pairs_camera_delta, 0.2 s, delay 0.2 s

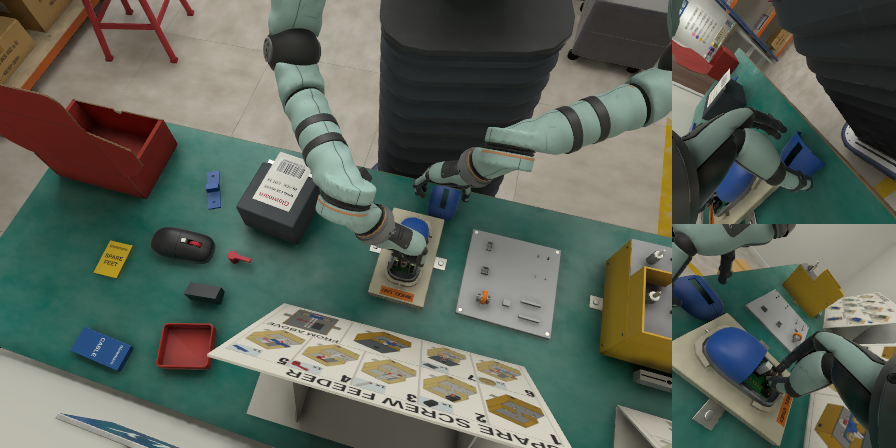R 121 58 823, 7 46 89, 94 26 -21, 1, tips 13 30 104, 13 51 105, 5 36 62. L 207 -58 903, 17 49 86, 93 20 -30, 67, tips 13 0 105, 18 -80 105, 4 -79 105. Base. Camera 821, -7 -46 -89

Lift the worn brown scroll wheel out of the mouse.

R: position x=+0 y=+0 z=+0 grip=-1 thumb thumb_x=-1 thumb_y=+3 thumb_z=+0 index index_x=+0 index_y=-3 index_z=+0 middle middle_x=+0 middle_y=+0 middle_z=+0 | L: position x=-2 y=-9 z=-19 rotation rx=+0.1 ry=+0.0 rz=+0.0 grip=+5 thumb thumb_x=+0 thumb_y=+2 thumb_z=+0 index index_x=+0 index_y=-1 index_z=+0 middle middle_x=+0 middle_y=-2 middle_z=+0 | base forward=+0 left=+0 turn_left=+0.0
